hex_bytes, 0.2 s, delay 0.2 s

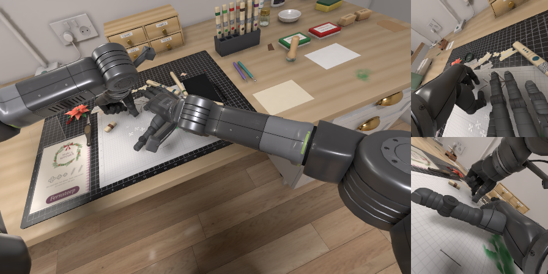R -189 404 386, -31 90 31, -63 -44 64, 96, tips 122 1 32, 21 110 122, 4 153 102, -18 145 97, -38 124 85. L -288 385 415, -2 100 1, 83 2 -56, 8, tips 17 -31 107, 18 -63 108, 7 -43 74, -10 -40 66, -21 -39 60. Camera 390, -11 79 61, 99 13 0

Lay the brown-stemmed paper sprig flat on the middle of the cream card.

7FF8038048008008000008008008008008008008008008008008008008008008007FD7FD80D800800800EBC800800800800800800800800800800800800800800800
